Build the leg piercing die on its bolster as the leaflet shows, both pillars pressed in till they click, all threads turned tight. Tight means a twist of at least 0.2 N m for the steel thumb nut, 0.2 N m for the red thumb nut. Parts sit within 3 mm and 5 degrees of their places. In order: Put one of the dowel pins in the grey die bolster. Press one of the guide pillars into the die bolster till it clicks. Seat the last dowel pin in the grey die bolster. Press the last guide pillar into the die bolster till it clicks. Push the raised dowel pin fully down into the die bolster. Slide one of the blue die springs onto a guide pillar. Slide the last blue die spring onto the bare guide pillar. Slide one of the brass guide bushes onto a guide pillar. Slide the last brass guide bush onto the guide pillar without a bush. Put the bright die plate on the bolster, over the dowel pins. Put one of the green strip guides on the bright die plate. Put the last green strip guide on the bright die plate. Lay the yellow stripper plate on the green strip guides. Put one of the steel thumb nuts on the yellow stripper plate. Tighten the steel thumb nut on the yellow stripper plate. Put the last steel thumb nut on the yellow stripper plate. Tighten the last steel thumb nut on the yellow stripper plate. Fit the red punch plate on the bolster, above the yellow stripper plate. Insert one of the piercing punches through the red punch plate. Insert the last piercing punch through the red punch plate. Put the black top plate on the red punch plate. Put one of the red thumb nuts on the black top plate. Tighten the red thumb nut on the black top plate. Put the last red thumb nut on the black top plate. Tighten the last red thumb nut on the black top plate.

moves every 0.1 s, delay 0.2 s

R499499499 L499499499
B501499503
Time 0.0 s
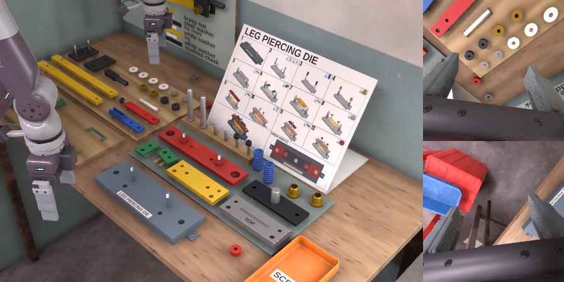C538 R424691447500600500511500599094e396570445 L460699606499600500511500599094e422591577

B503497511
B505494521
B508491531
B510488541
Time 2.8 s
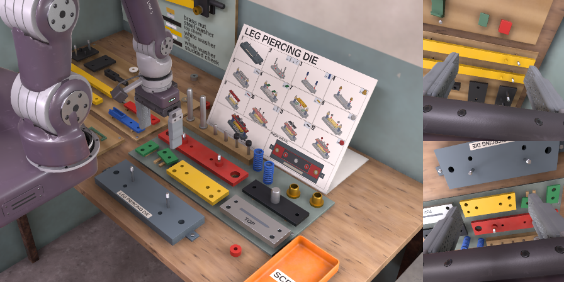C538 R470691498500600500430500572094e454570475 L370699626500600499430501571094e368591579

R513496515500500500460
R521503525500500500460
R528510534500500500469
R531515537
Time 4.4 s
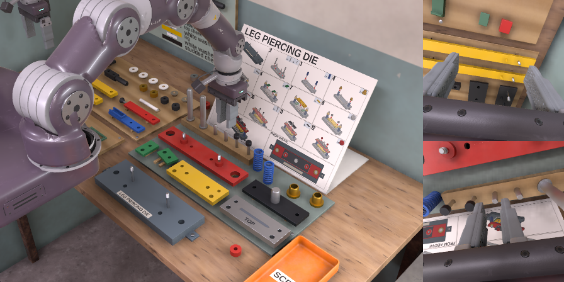C538 R509717546500600499431500572023e477614504 L370699626500600499430501571094e368591579

hold
R500501499
R499509499
R499517499
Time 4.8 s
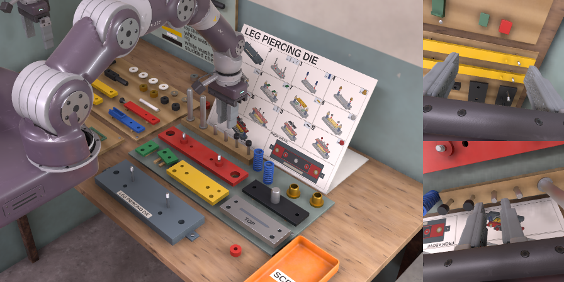C538 R510717546500600500431500572023e477615504 L370699626500600499430501571094e368591579

R499521499
R499521499501499500500
R499517499
R500511498
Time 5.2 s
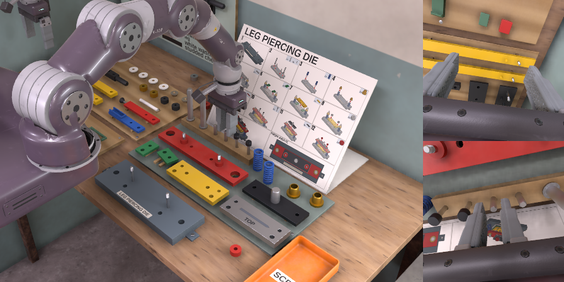C538 R509725546500600500431500572023e478620505 L370699626500600499430501571094e368591579

R500505498
hold
R500500499
hold
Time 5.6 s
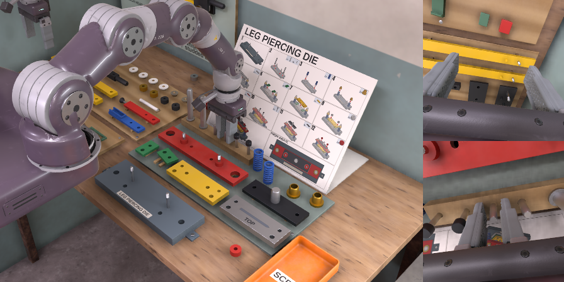C538 R509729546500600500430500572023e478625505 L370699626500600499430501571094e368591579

R500499499500500500477
hold
hold
hold
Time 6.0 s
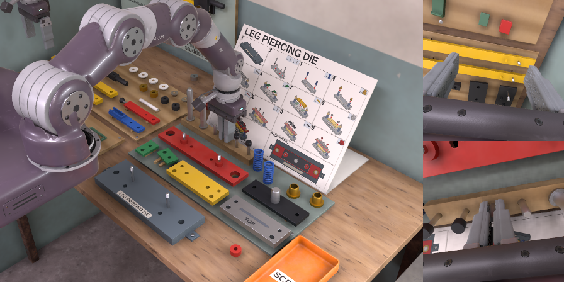C538 R509730546500600500430500572009e478625506 L370699626500600499430501571094e368591579

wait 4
R500498498
R500498497
hold
hold
R499488498
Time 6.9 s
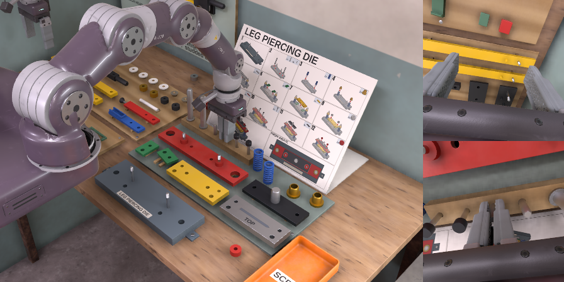C538 R509729546500600500430500572008e478625505 L370699626500600499430501571094e368591579

R499476498
R496464493
R493458487
R488459478
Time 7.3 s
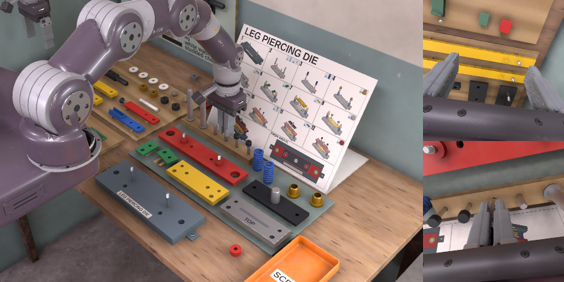C538 R509723546500600500430500572008e478620505 L370699626500600499430501571094e368591579

R483464469
R479471463
R477477459
R476481457
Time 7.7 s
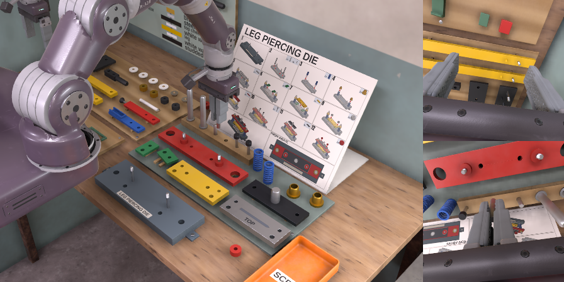C538 R503706535501600501430500572008e474600499 L370699626500600499430501571094e368591579

R475485457
R475489456
R474493455
R474498454
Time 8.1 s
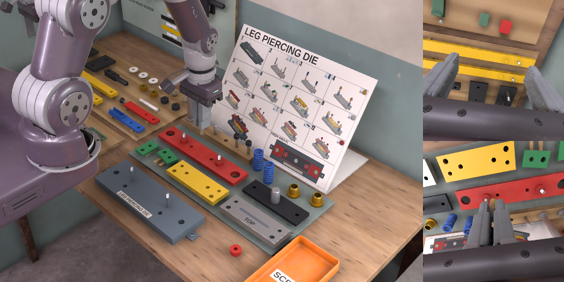C538 R492699517501600501430500572008e468585489 L370699626500600499430501571094e368591579

R474502455
R475507456
R476513457
R477521460
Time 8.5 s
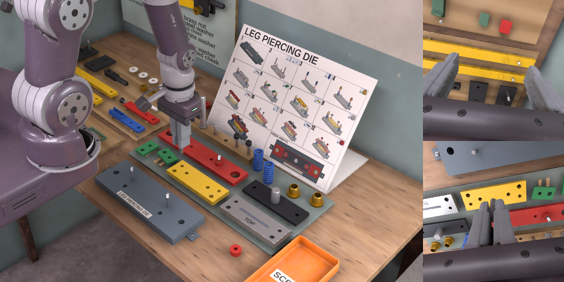C538 R480699498501600501430500572008e463577479 L370699626500600499430501571094e368591579

R480528465
R485535474
R490537483e520536513
R495531491
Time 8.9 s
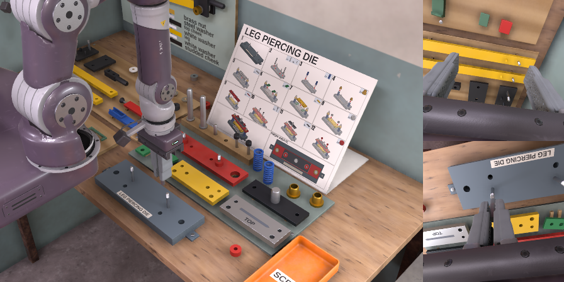C538 R471710482500600500430500572008e465581477 L370699626500600499430501571094e368591579

R498522497
R499511498
hold
hold
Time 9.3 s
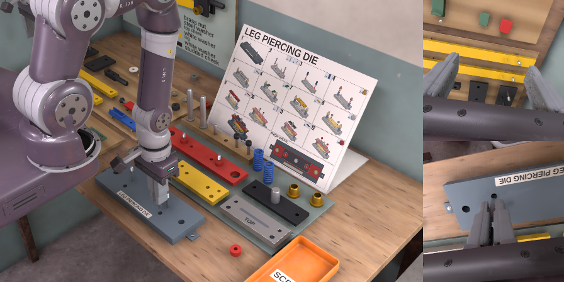C538 R469722480500600500430500572008e471595482 L370699626500600499430501571094e368591579

hold
R501506500
R501511501
R500512500
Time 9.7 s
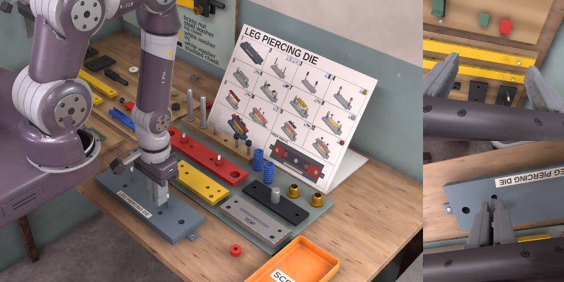C538 R469723479500600500430500572008e472596482 L370699626500600499430501571094e368591579

R500509499501501500500
R500505498
hold
hold
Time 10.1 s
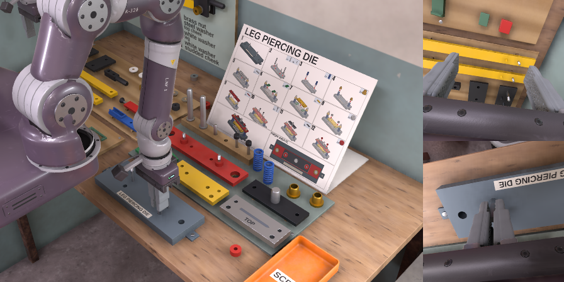C538 R469727480500600500431500572008e473601484 L370699626500600499430501571094e368591579

hold
R500505498
R500508498
R500510498
R500512498
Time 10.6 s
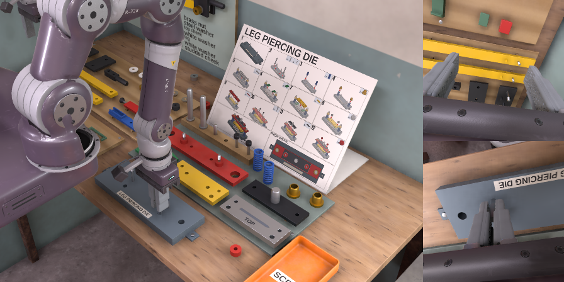C538 R469728480500600501431500572008e474601484 L370699626500600499430501571094e368591579

R500514498
R500514498
R500511498
hold
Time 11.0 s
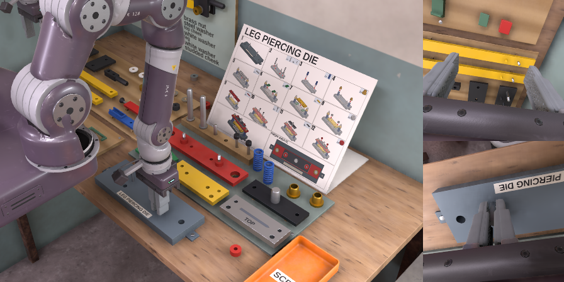C538 R469731480500600501431500572010e474604484 L370699626500600499430501571094e368591579

hold
R500504498
R500501498
hold
R500500498
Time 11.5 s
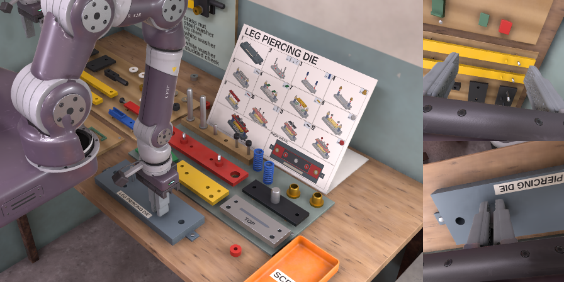C538 R469731480500600501431500572009e475605485 L370700626500600499430501571094e368591579

hold
hold
R500500498500500500513
hold
hold
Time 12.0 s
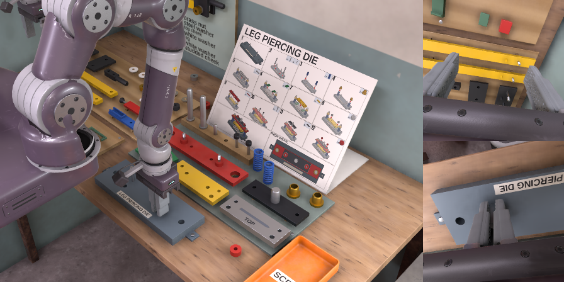C538 R469731480500600501431500572009e474605485 L370699626500600499430501571094e368591579

R500500499
hold
hold
R500487499500500500507
R500473500
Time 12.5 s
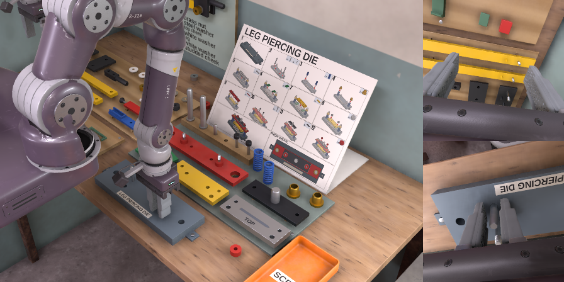C538 R469732480500600501431500572022e474605485 L370699626500600499430501571094e368591579

R501461504
R503454510
R506456520e483457497 Le500500499
R510462529
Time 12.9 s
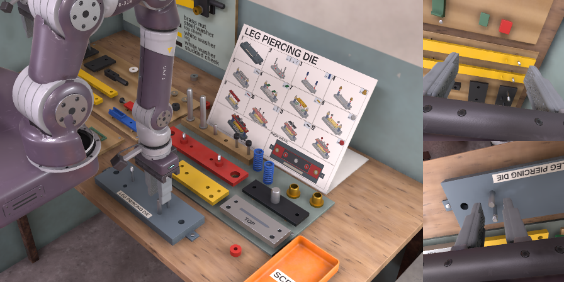C538 R469718481501600501431500572029e471594482 L370699626500600499430501571094e368591579

R513469538
R514475545
R514481549
R514486550
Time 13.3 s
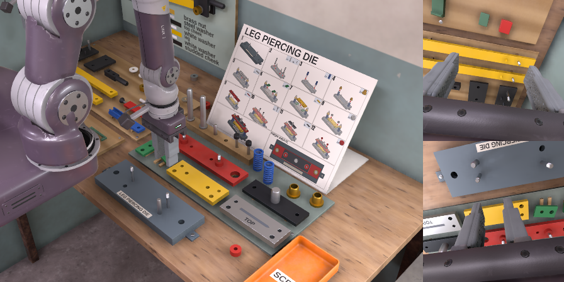C538 R474702496500600500431500572029e463578482 L370699626500600499430501571094e368591579

R515490550
R515493551500500500500
R515496551
R516498551
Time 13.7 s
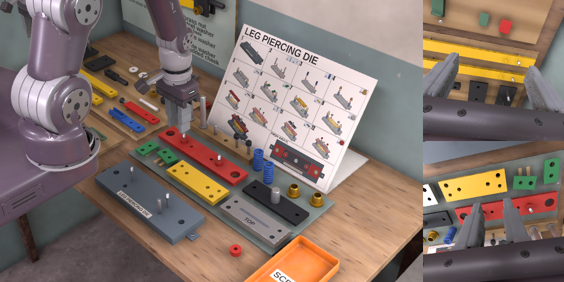C538 R481697518500600500431500572029e461578488 L370699626500600499430500571094e368591579

R516501551
R515504551
R515507550
R514509547
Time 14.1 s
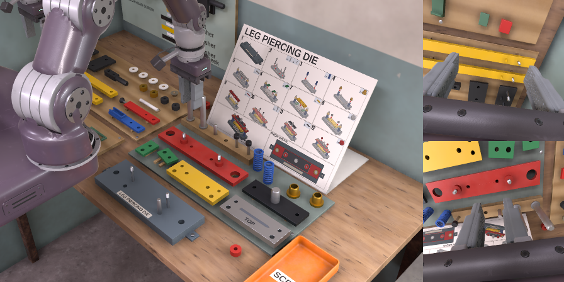C538 R488696542500600499431500572029e463587499 L370699626500600499430500571094e368591578

R511512536
R508513524
R504508511
hold
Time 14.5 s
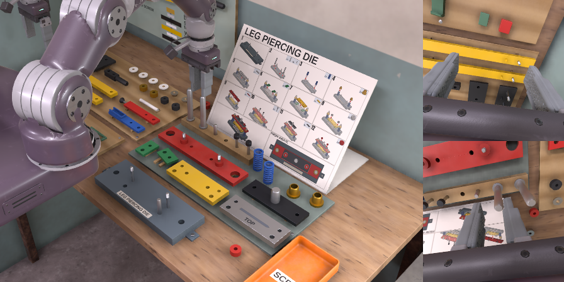C538 R493701560499600499431500572029e466603509 L370699626500600499430500571094e368591578

R500500499
hold
hold
R500507498
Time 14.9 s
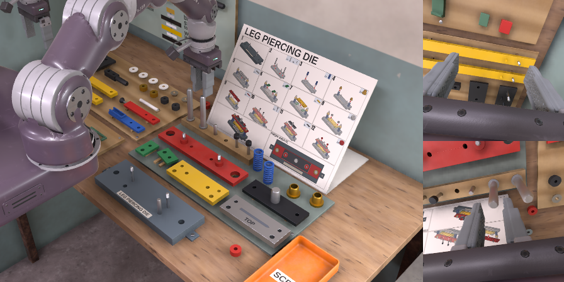C538 R494702562500600500431500572029e466607511 L370699626500600499430501571094e368591578

R500515498
R500519499
R500519499
R500515498
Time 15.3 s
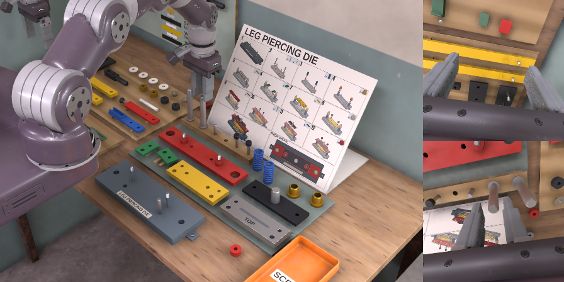C538 R494707562500600500431500572029e467609511 L370699626500600499430501571094e368591578

R500510498
R500505499
hold
hold
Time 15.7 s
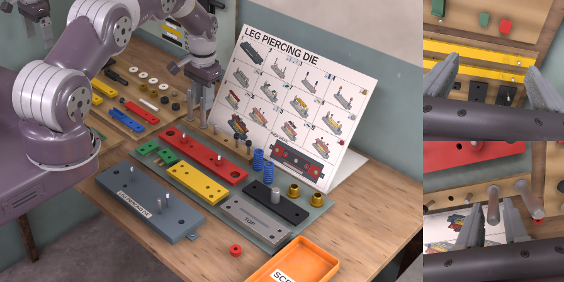C538 R494713562500600500431500572029e467615512 L370699626500600499430501571094e368591578

hold
R500499498500500500471
hold
hold
hold
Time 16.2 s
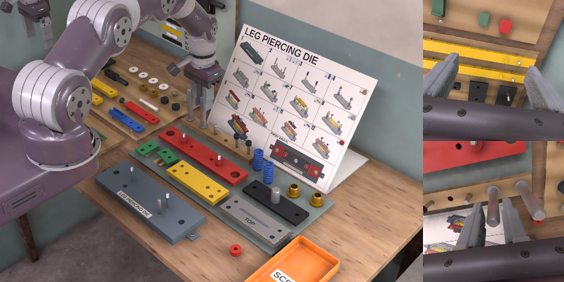C538 R494714562500600500431500572015e467615512 L370699626500600499430501571094e368591578

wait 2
R500486499
R500473497
R499465488
R497463477
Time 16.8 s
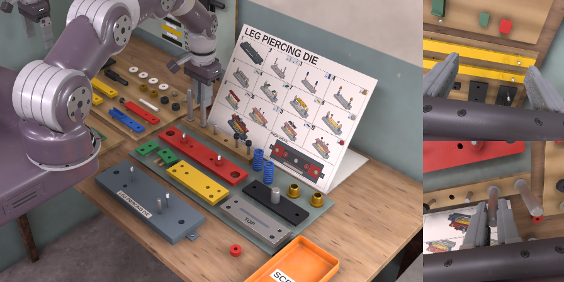C538 R494710562500600500431500572015e467614512 L370699626500600499430501571094e368591578

R495469463
R494479451
R494487445
R493493444
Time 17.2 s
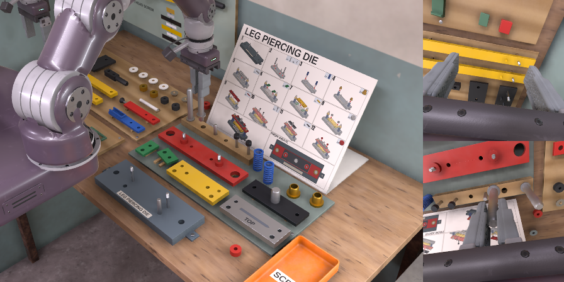C538 R492697550500600501431500572015e466596505 L370699626500600499430501571094e368591578

R493497444
R493500444
R492503443
R492504443
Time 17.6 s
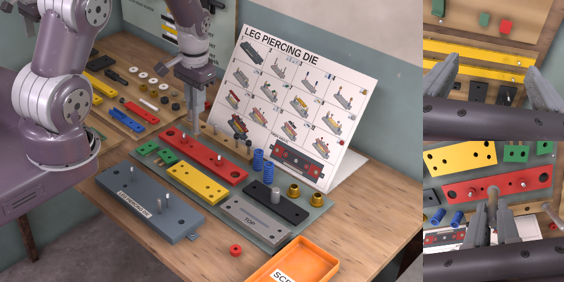C538 R489694526500600501431500572015e465583493 L370699626500600499430501571094e368591579

R493506444
R493508445
R493509445
R493511445
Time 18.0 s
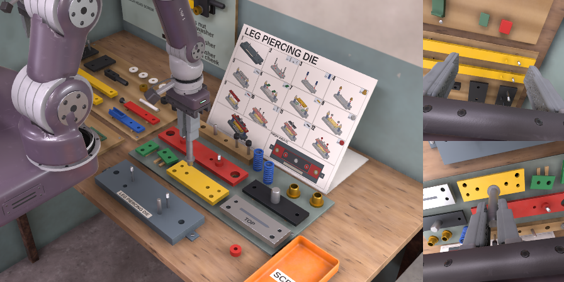C538 R486697503500600501431500572015e465577482 L370699626500600499430501571094e368591579

R493513448
R493514453
R495515465
R497514478500500501500
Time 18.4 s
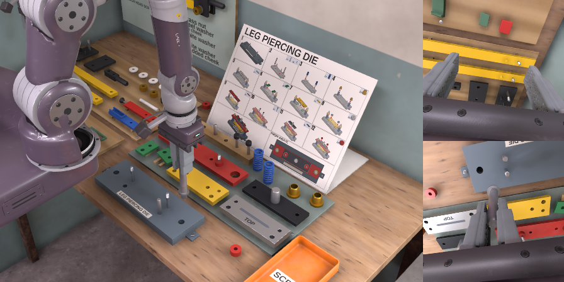C538 R483703480501600500431500572015e470577473 L370699626500600499430501571094e368591579

R499507490
hold
R499499499
hold
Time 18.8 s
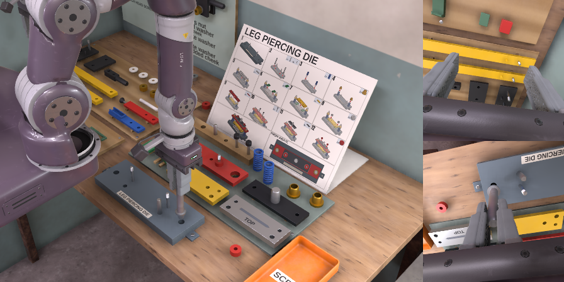C538 R482708472500600500431500572015e475581468 L370699626500600499430501571094e368591579

R500500499
R501505499
R501510499e498511499 Le500500501
R499511498
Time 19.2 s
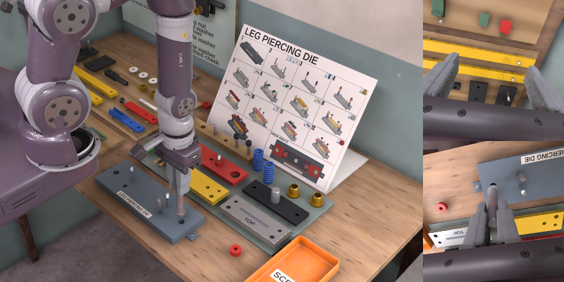C538 R481708472500600500431500572015e475581468 L370699626500600499430501571094e368591579

R499508498
hold
hold
R500499499
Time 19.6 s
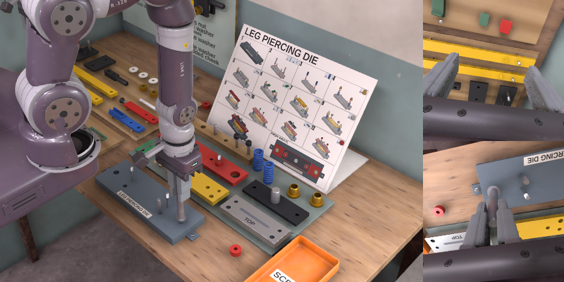C538 R482713472500600500431500572015e475586468 L370699626500600499430501571094e368591579

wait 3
R500503499
R499506499
R499507499
R500507499
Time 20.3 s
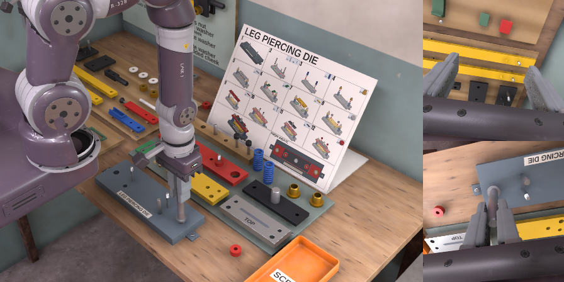C538 R482713472500600500431500572015e475587468 L370699626500600499430501571094e368591579

R500508499
R500510498
hold
R499510498
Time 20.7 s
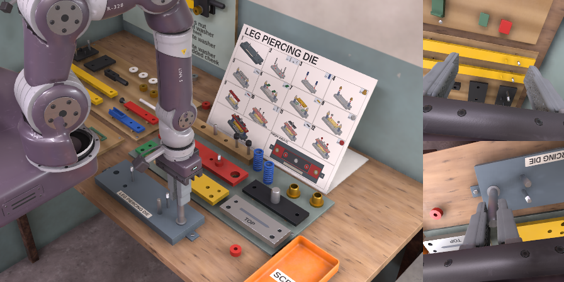C538 R482716472500600500431500572015e474589468 L370699626500600499430501571094e368591579

hold
hold
R500502498
R500498498
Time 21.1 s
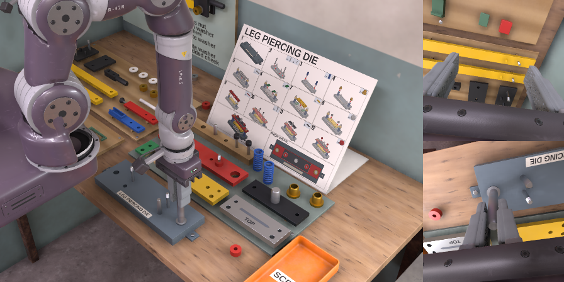C538 R482717472500600500431500572015e474590468 L370700626500600499430501571094e369591579

R499497498
hold
hold
hold
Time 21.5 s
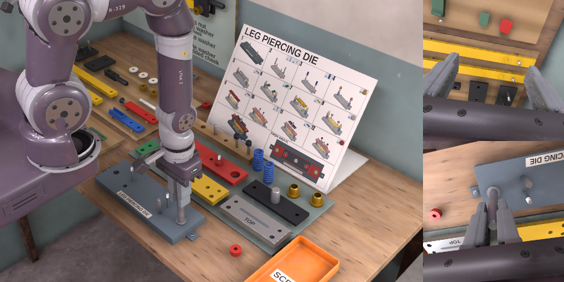C538 R482717472500600500431500572015e474590468 L370699626500600499430500571094e368591579

R500497498500500500511
hold
hold
R499500499
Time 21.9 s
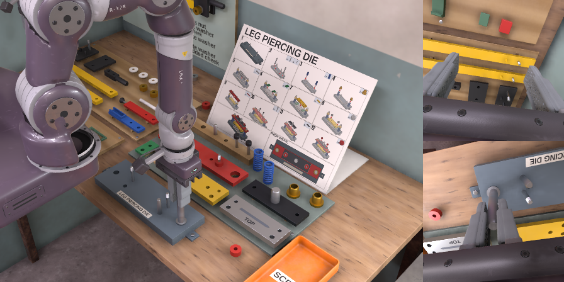C538 R482717472500600500431500572020e474590468 L370699626500600499430501571094e368591579

hold
hold
hold
hold
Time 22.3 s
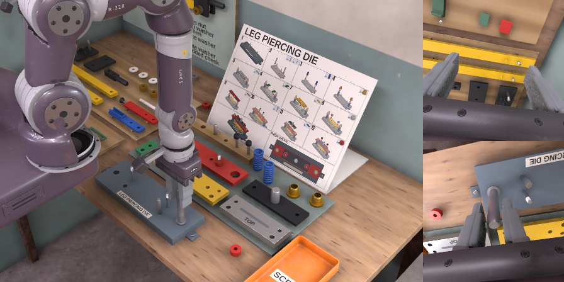C538 R481716472500600500431500572026e474590468 L370699626500600499430501571094e368591579

R500487498
R500474499e500475500 Le500500499
R501465503
R502463507
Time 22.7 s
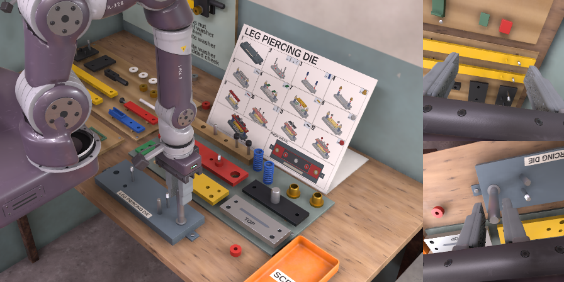C538 R482712472500600500431500572026e474588468 L370699626500600499430501571094e368591579

R503474511
R504487515
R505492517
R505493516
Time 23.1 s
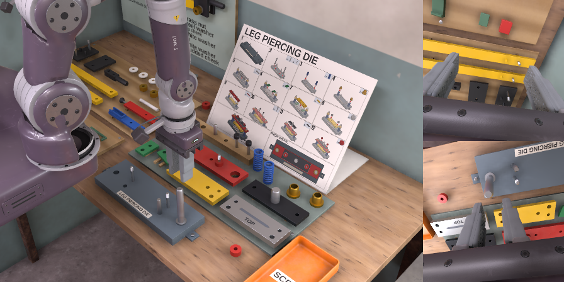C538 R483699476500600500431500572026e470575468 L370699626500600499430501571094e368591579

R504493515
R506496526
R510500541
R512505549
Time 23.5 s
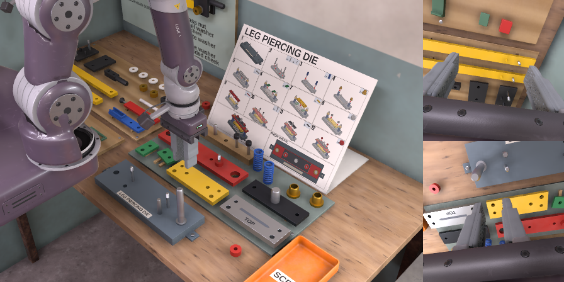C538 R485697485500600500431500572026e468573471 L370699626500600499430500571094e368591579

R513508552
R513510551
R512513549
R512515549
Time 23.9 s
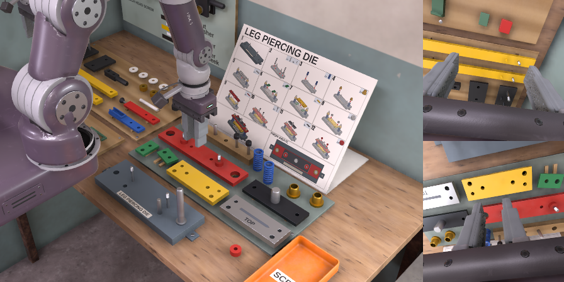C538 R490699507500600499431500572026e468579482 L370699626500600499430500571094e368591579

R512516549
R512518549
R512520548
R512521546
